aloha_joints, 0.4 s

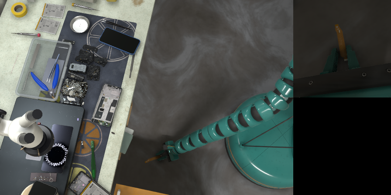R joints -69 18 15 -5 -13 2 -145, 636 223 16, 61 34 -72, 50 -87 1, 22. Torso joints 105. Camera 670 532 1913, 6 -33 -94, -98 -20 1
[-1.213, 0.319, 0.255, -0.095, -0.224, 0.034, -2.539, 0.20, 0.105]

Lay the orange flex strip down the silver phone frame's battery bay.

[-1.210, 0.319, 0.253, -0.094, -0.225, 0.033, -2.539, 0.17, 0.105]
